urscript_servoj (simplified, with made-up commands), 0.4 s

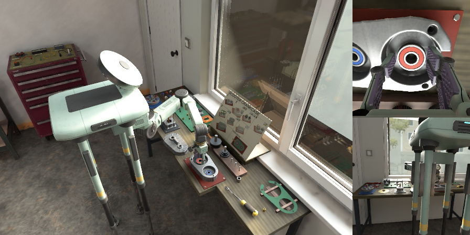R joints -29 95 88 135 85 88 74, 495 -212 40, 0 0 -100, -1 100 0, 57. Torso joints 591. Base. Camera -80 -1151 1209, 33 73 -60, 90 -44 -4
servoj([-0.5135, 1.6639, 1.5291, 2.3512, 1.4788, 1.5330, 1.2947])
rq_move(135)
set_torso([0.591])
set_base([0.000, 0.000, 0.0000])

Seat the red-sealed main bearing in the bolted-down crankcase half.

servoj([-0.5142, 1.6770, 1.4987, 2.3492, 1.4498, 1.5451, 1.2947])
rq_move(205)
